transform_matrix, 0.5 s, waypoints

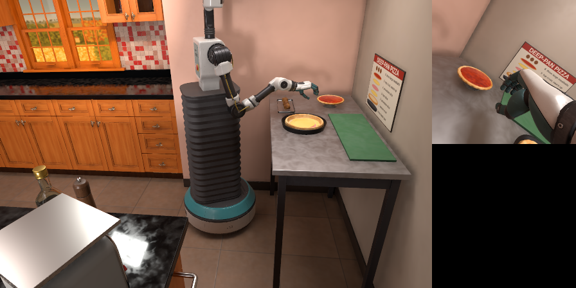R 563 -260 117, 59 -2 -80, 80 -12 59, 34, tips 15 23 124, 21 71 125, 4 72 125, -12 73 122, -28 75 109. Base. Camera -413 -1879 740, 19 87 -46, 97 -24 -5
matrix: 0.114 0.797 0.593 0.563 0.992 -0.124 -0.025 -0.260 0.054 0.591 -0.805 0.117; gripper: 0.034; thumb: 0.015 0.023 0.124; index: 0.021 0.071 0.125; middle: 0.004 0.072 0.125; ring: -0.012 0.073 0.122; little: -0.028 0.075 0.109
base: 0.000 0.000 0.000

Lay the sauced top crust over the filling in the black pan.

matrix: -0.135 0.736 0.663 0.619 0.991 0.090 0.102 -0.216 0.016 0.671 -0.741 0.097; gripper: 0.036; thumb: 0.015 0.022 0.124; index: 0.021 0.072 0.125; middle: 0.004 0.071 0.125; ring: -0.013 0.073 0.121
